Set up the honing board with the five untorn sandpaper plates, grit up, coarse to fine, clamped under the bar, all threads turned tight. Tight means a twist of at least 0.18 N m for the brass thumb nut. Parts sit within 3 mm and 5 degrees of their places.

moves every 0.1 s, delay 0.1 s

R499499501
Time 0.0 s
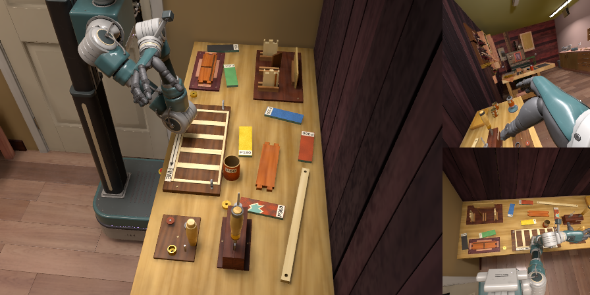C548 R461675460555547432439467428096t515488623i521606624m504606625r487607622l472604602e463743510

Rm500498500
Ri498500500m500481499r500489501l500498501
Ri496500500m500456485r500458494l502476507
Ri495500500m502445462r502437467l506446496
Rm502459456r503450448l507439468
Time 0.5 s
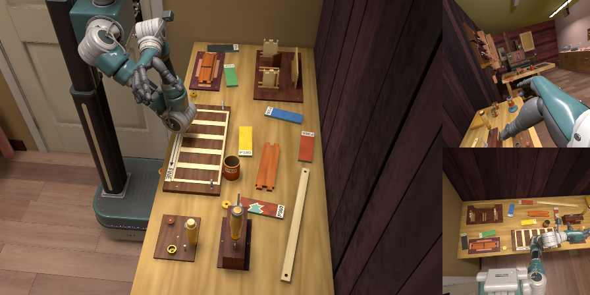C548 R461675460555547432439467428085t515488623i518605624m504572617r487577620l473589608e463743510

Ri498500500m502483469l505462455
Rl501489465
Rm500499494l500500486
Rm500500496r500500495l501500495
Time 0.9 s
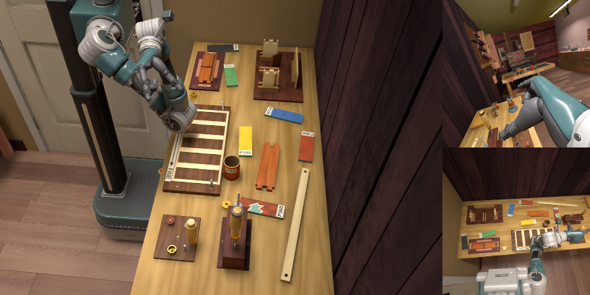C548 R461675460555547432439467428071t515488623i515605624m506544577r490540571l478538563e463743510

R499497502l501501496
R499492502r500501497l500501497e499494500
R499484502e498486500
R498477502e498479500
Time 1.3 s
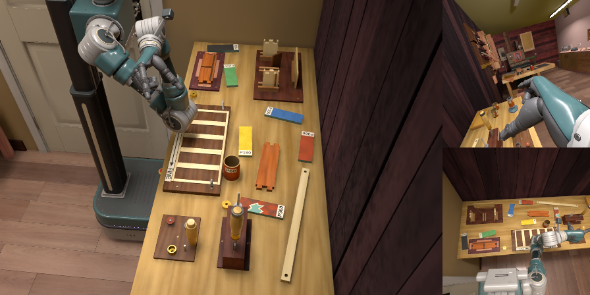C548 R461672460555547432439467428072t515488623i515605624m506544575r490540566l479539560e463739510

R498472502e502473499
R498471501e504472499
R499474501e502475499
R499477501e499479500
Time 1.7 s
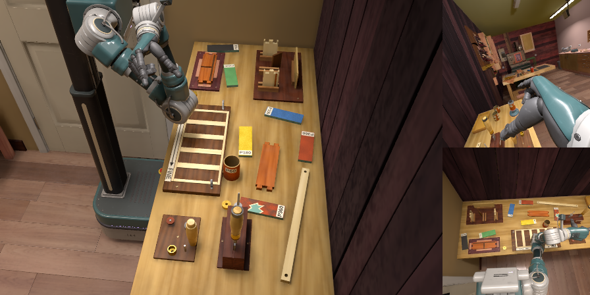C548 R461663460555548432439467428072t515488623i515605624m506544575r490541566l479539560e464731510

R499478502e498481500
R499477502e498480500
R499476502e499479500
R498476501e499478500
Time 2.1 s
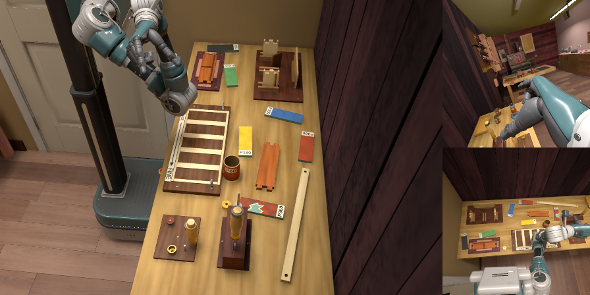C548 R461654460555547432439467428072t515488623i515605624m506544575r490541566l479539560e464722510

R498478501e498480501
R499482502e494485502
R499490502e494493502
hold
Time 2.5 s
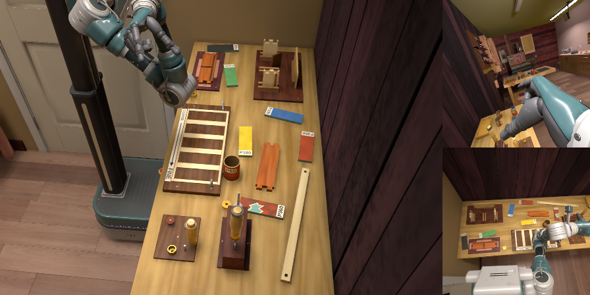C548 R461646460555547432439467428072t515488623i515605624m506544575r490541566l479539560e464713510

hold
hold
hold
hold
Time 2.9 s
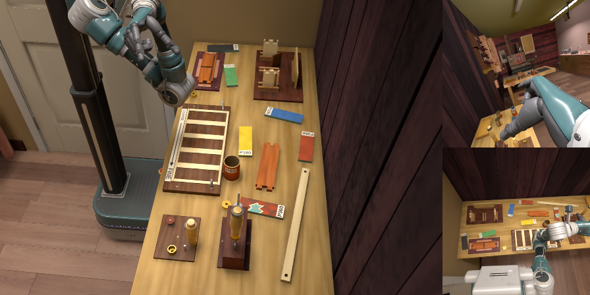C548 R461646460555547432439467428072t515488623i515605624m506544575r490541566l479539560e463713510

R499498502
R502498502499499502500
R511496503497495506500
R523495504495491512500
R536493506492486518500
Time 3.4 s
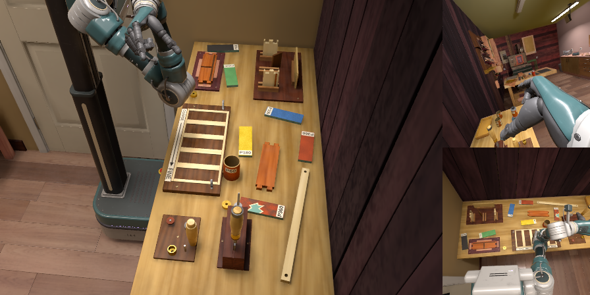C548 R464645460556549433444462426072t515488623i515606624m506544575r490541566l479539560e463713510

R549494509489481524500
R561496514485477529500
R571502521482473534500
R578509528480470538500e495506499
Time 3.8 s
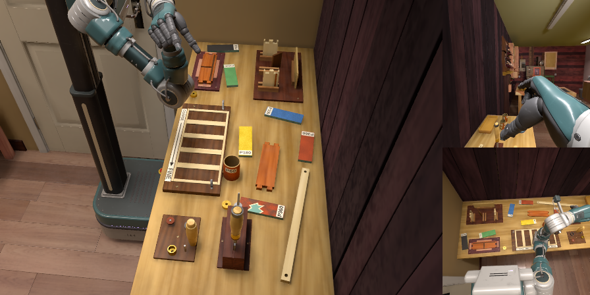C548 R482643463554556438476440424072t515488623i515606624m506544575r490541566l479539560e462714509

R583517535477466540500e495506500
R586527543475463540500e494507499
R584539550474460539500e492508497
R579551556474458538500e492508497
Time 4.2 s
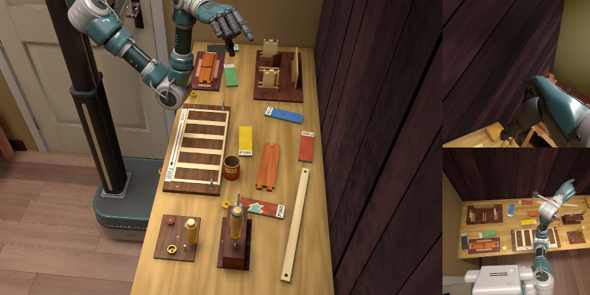C548 R519651478546566441552426457072t515488623i515606624m506544575r490541566l479539560e460716509

R571560561474457535500e492508497
R561568564476456532500e491508497
R549574564479455528500e491508496
R538576562482456524500e491507496
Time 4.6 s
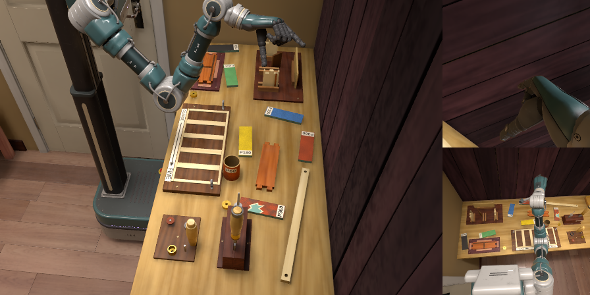C548 R547676502547569444588458522072t515488623i515606624m506544575r490541566l479539560e457719508

R527575559486459520500e492507496
R517571554490462516500e493505497
R509566548493466513500
R503560541496470510500
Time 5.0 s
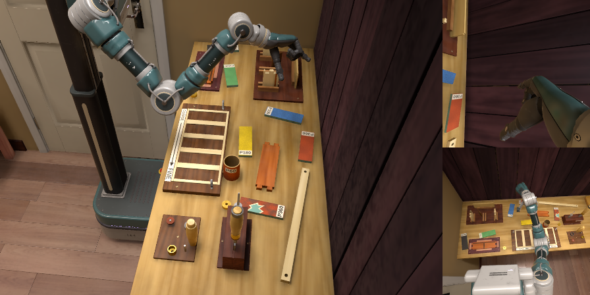C548 R558702522554572456572487568072t515488623i515606624m506544575r490541566l479539560e455720507

R499552535498475508500
R497542528500479506500
R496533522501484504500e498501497
R496524516501489503500
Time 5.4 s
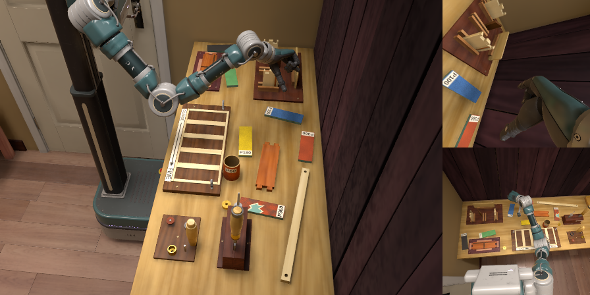C548 R559723537558577473545498590072t515488623i515606624m506544575r490541566l479539560e452722507

R497515510501493502500
hold
R499501503
hold
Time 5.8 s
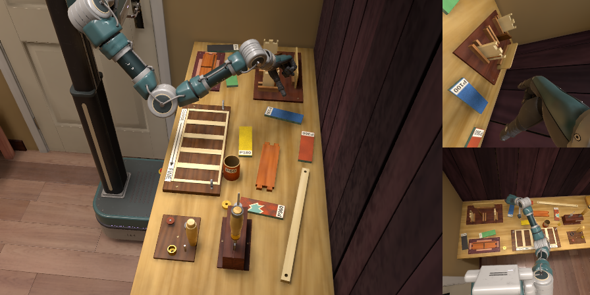C548 R558731542558579480534498594072t515488623i515606624m506544575r490541566l479539560e452723506

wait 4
R498499502
R498498502
hold
hold
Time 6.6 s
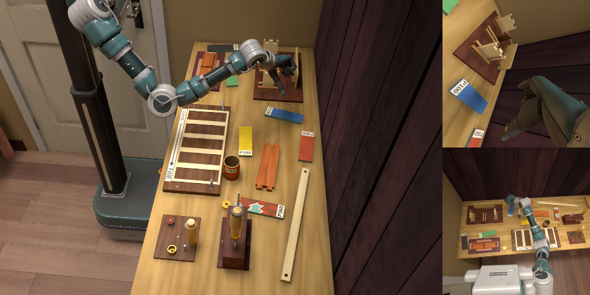C548 R558731542558579480534498594072t515488623i515606624m506544575r490541566l479539560e452723506

hold
R498504501t500504501i500497501
R498511501t500509502i500491502
R498524501t500508501i500489501
R498534501t500506500i500494500
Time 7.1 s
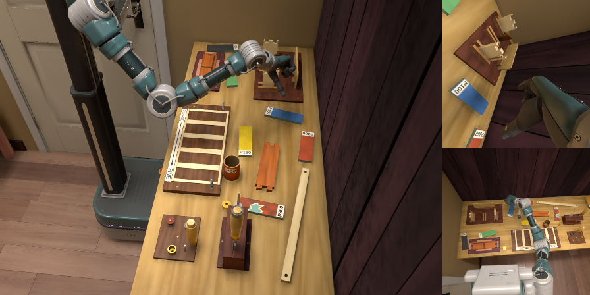C548 R558733542558579480534498594062t515494625i515599626m506544575r490541566l479539560e450724507

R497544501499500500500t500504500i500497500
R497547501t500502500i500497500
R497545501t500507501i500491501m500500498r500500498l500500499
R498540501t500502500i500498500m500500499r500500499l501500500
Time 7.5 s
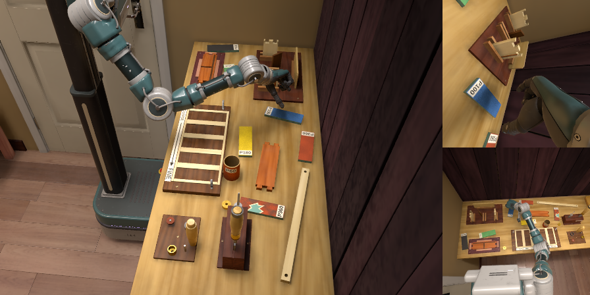C548 R558748542558579480534499594055t515499625i516594625m506544575r490541566l479539560e446728508

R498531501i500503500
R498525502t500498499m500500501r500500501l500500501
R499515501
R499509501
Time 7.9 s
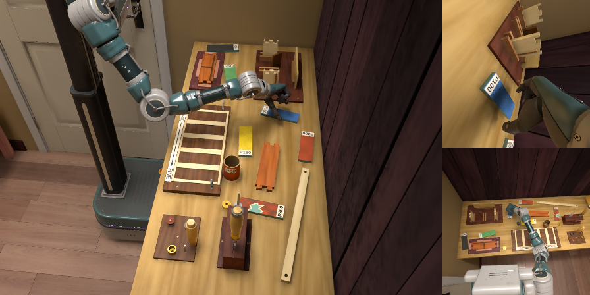C548 R557762542558579480534499594052t515501625i515593626m506544574r490540566l479539559e444731510

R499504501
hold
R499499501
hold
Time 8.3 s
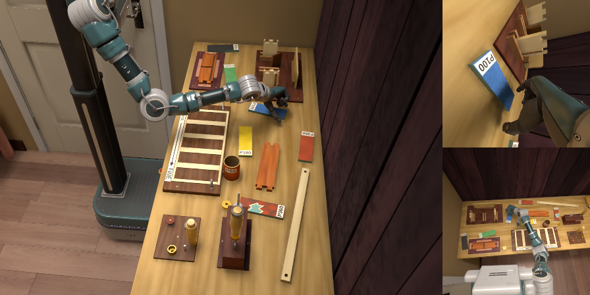C548 R557765542558579480534499594053t515500624i515594626m506544574r490541566l478539560e443731510

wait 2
R495497503
R489496506
R480496511500499501500
R474497515501499502500
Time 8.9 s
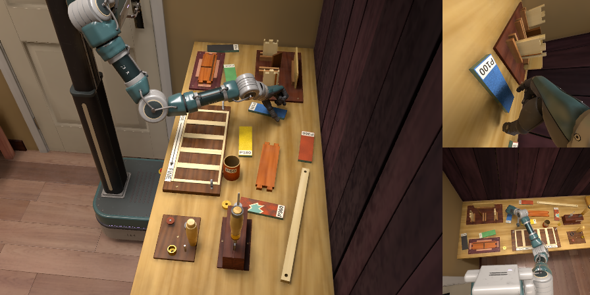C548 R554764544558579480534499594053t515500624i515594626m506544574r490541566l478539560e440732509

R474497515
R478498513e485508502
R484499509500500501500e490506503
R490500507
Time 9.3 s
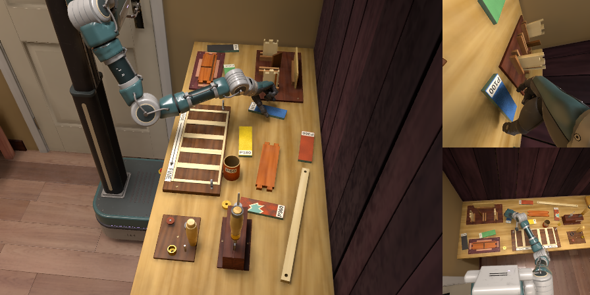C548 R545763548557580481534498594053t515500624i515594626m506544574r490541566l478539560e435735509

R495500504
hold
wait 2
R499502501t500507501i500496500
R499505500500499500500
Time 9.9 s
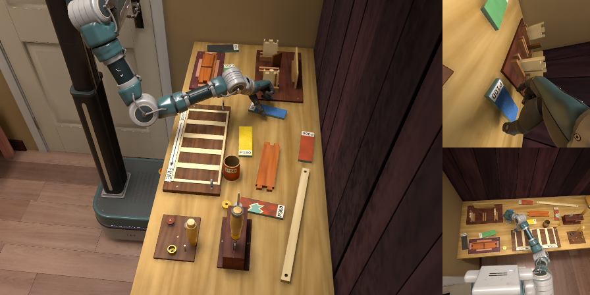C548 R544764550556581481534498594053t515500624i515594626m506544574r490541566l478539560e433736510

R499508501t500506500i500496500
R499509500i500496500
R499508501t500502500i500496500
R499506501t500504500i500496500
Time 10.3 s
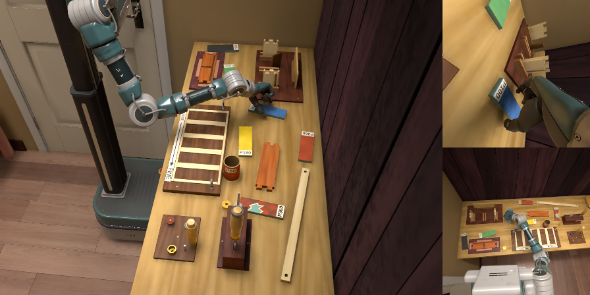C548 R544767549556581482533498594044t515507624i516589626m506544574r490541566l478539560e433736510

R499504501i500496500
Ri500496500
Rt500503500i499496500
Rt500503500i499496500
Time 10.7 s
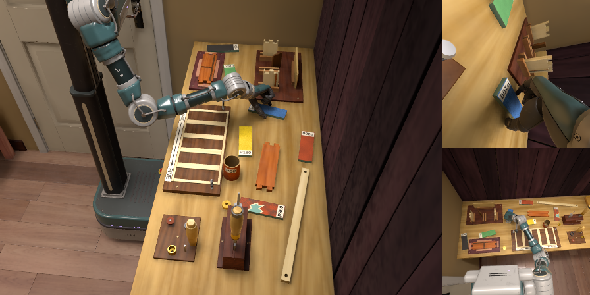C548 R543768549556581482533498594038t515510624i516583626m506544574r490541566l478539560e433737510

Rt501504500i500496500
Ri500495500
R500500502500500499500t501504500i500495500
Rt501504500i500499500
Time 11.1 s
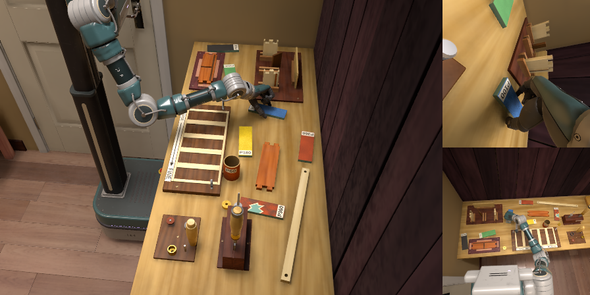C548 R544769549556581482533498594032t514513624i515578626m506544574r490541566l478539560e433737510

R499500501t501504500i500501500
Rt501505500
hold
Rt501505500
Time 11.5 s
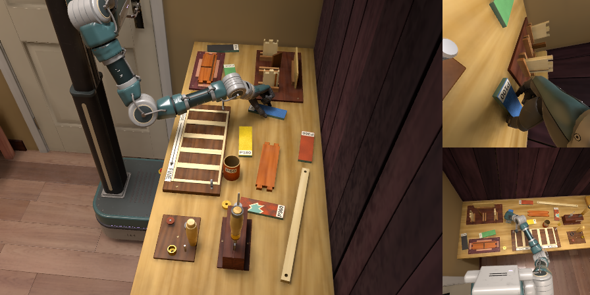C548 R544769549557580482533498594029t514516624i515578626m506544574r490541566l478539560e433737510

Ri500495499
Rt502511498i501487498m500500497r500500497l501500498
Rt502519496i502480496
R499498501t503521495i502480496m500500497r500500497l501500497
R499495501t503522496i502480496m500500497r500500497l501500497
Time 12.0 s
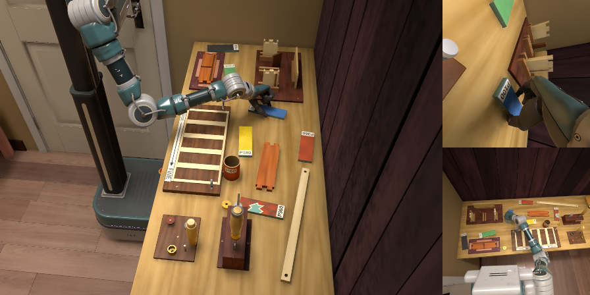C548 R544769549557580482533498594026t514518624i515575625m506544572r490541564l479539558e433737510

R500489501m500500497
R500482501m500500497r500500497l500500498
R499479501t500520495m500500497r500500497l500500498
R499479502
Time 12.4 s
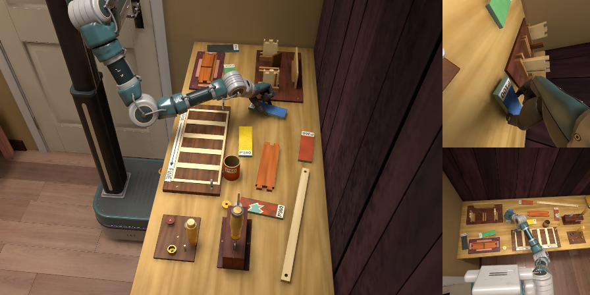C548 R544765549557580482533498594026t516519625i515576625m506544568r491540561l479539555e433736509

R499483501i502479495m500500497r500501497l500501498
R499488501
R498494501m500500497l500501498
Rm500501498r499501499
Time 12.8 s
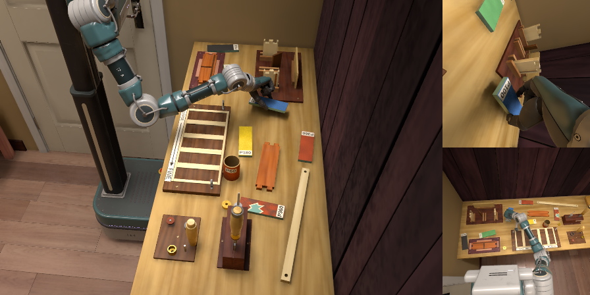C548 R544759549557580482533498594026t515519624i515576625m506544565r491541558l479540553e434735508

R499498501
hold
Rr500501499l500501499
hold
